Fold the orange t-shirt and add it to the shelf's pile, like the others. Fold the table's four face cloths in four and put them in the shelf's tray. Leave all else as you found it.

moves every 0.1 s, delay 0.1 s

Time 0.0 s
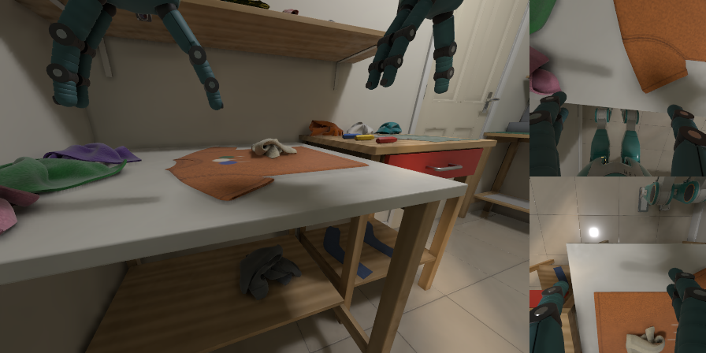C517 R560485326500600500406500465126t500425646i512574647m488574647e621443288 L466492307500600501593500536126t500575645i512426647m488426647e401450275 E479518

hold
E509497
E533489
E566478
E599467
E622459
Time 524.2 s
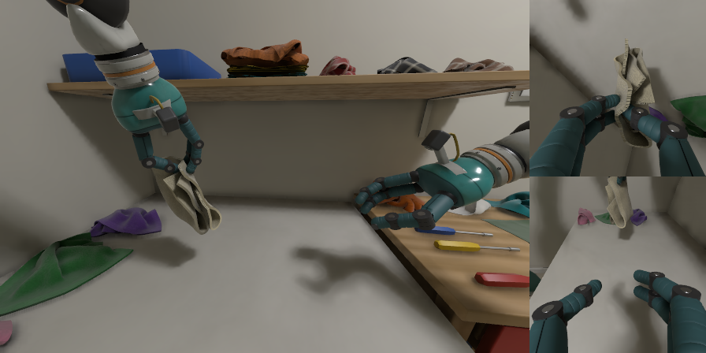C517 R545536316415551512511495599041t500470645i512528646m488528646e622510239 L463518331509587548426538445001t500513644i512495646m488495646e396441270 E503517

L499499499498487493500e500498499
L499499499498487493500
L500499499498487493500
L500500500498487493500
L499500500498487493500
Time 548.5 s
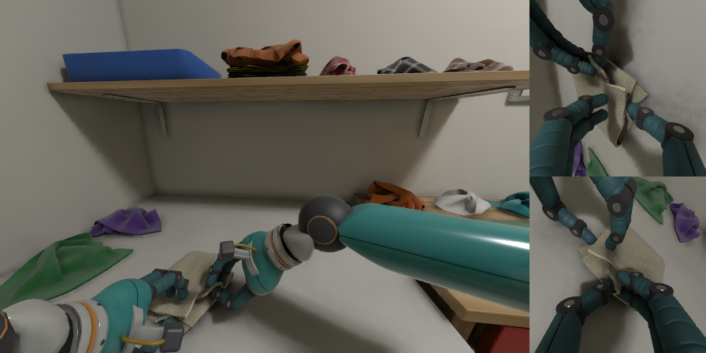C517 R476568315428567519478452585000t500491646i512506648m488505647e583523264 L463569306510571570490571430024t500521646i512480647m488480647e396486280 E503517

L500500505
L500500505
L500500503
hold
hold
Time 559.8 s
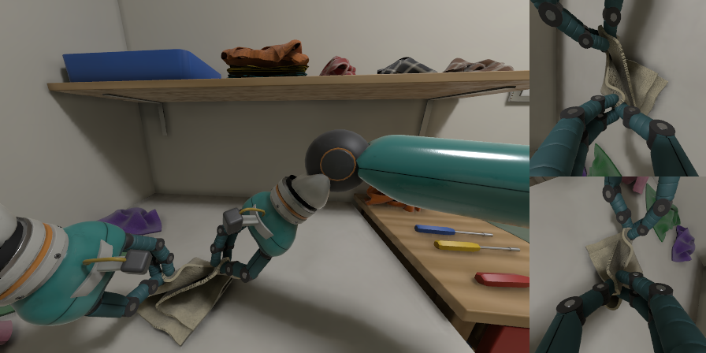C517 R482553307435575514450444567000t500492646i512505648m488504647e589511267 L460554303521575562498564423000t500505646i512493648m488496648e385469268 E503517

R503492498505491497500e503487506 L495492504498501497500
R503490498506489496500 L494490505497501497500
R503490498506489496500 L494490505497501497500
R503489498506489496500 L494490505497501497500
R503489497506489495500 L494490505496502496500
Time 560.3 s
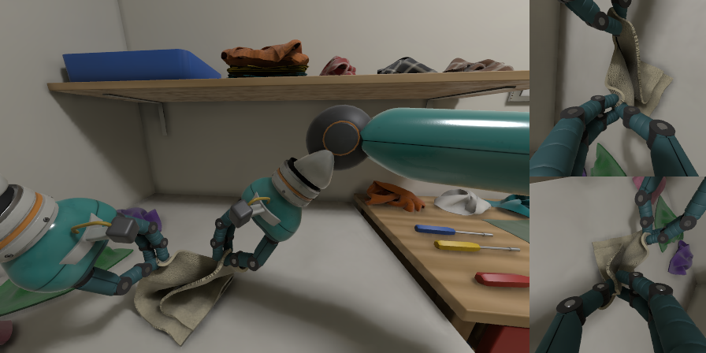C517 R484548306438578510435442549000t500492646i512505648m488504647e590505270 L457549306526577558499560420000t500505646i512493648m488496648e380463262 E503517

R503489498506488495500m500487494 L494489505497502496500
R503490498506488496500 L494490505497501497500
R503490498506489496500 L494490505497501497500
R503490499507489496500 L495490504497501497500
R503490498507489496500 L495490503496501496500
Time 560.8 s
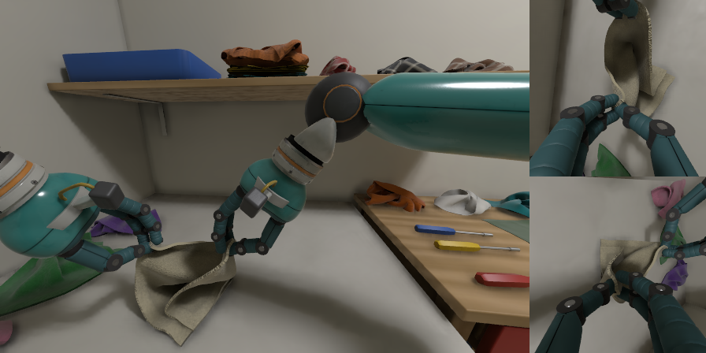C517 R485541309443582508422443526000t500492646i512505648m488504647e589496277 L453541312533578553501556417000t500505646i512493648m488496648e375454260 E503517

R503490498506489496500 L495490504496502496500
R503490499506488495500 L494490504497502497500e499486492
R502491499506488495500 L495490503497501497500e500486493
R502490499507489496500 L495491503497501497500
R502490499507489496500 L495491502497501497500
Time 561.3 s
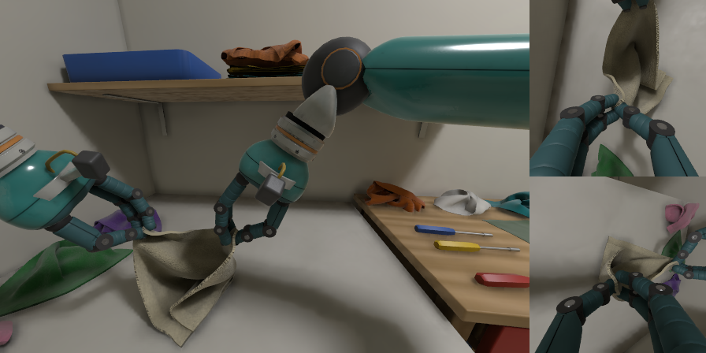C517 R488538304448585507415448501000t500492646i512505648m488504647e589492275 L451538310539579547502550413000t500504646i512493648m488496648e375449251 E503517

R503491499506489495500 L495491502497501497500
R503491499506489495500 L495490502497501496500
R502490500506488496500 L496491501496502497500e498493493
R502491500506488496500 L496491501496502498500e500493495
R502491500506488496500 L496491501497501498500e499493494
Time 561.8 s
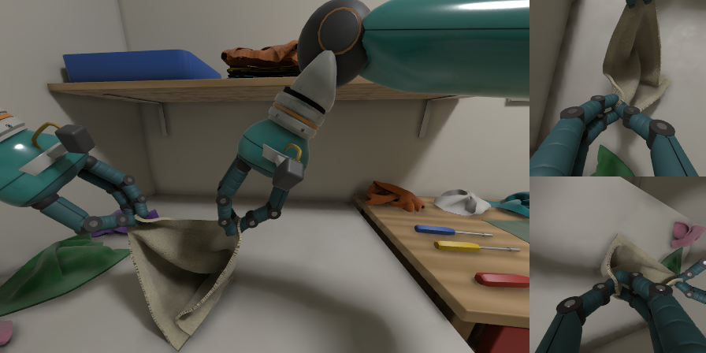C517 R489533304454588506413456476000t500492646i512505648m488504647e588487277 L449533310545580540502544410000t500504646i512493648m488496648e375444248 E503517

R503490500506488497500 L496490501497501498500e498494493
R503491500505488497500 L496492500497502499500e497499494
R502491500505488496500 L497492500497502499500
R502491500505488496500 L496491500496502499500
R502491500506488497500 L496491500496502499500
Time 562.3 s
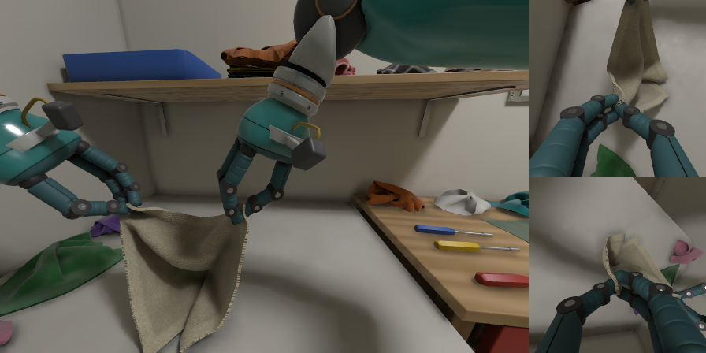C517 R491528304458591505419466452000t500492646i512505648m488504647e587481278 L446528311548581534501539408000t500504646i512493648m488496648e373443244 E503517

R502491501506488497500 L497492500497501498500
R502491500505488496500 L497492500497501498500e495506494
R502492500505488496500 L496491500497502499500
R502492500505488496500 L496491500497502499500
R502492501505488497500 L497492500496501499500
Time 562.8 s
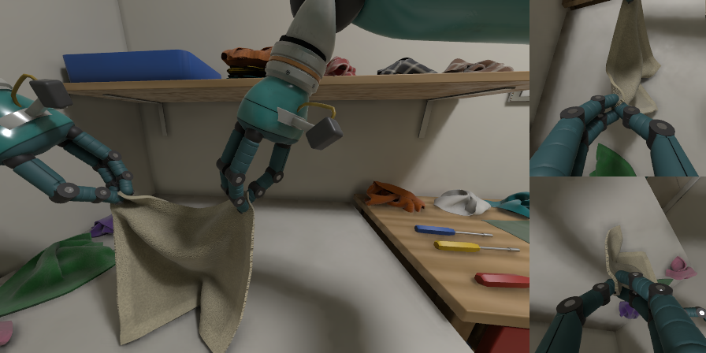C517 R492523304463593506431477431000t500492646i512505648m488504647e586477279 L444523311551581528499533406000t500504646i512493648m488496648e371445242 E503517

R502491501506488497500 L497492500496501499500
R502492500506488496500 L497492500497502499500
R502491500505488496500 L497492500497502499500
R502492500505488496500 L496492500497501499500
R502492501506488497500 L497492500497501498500
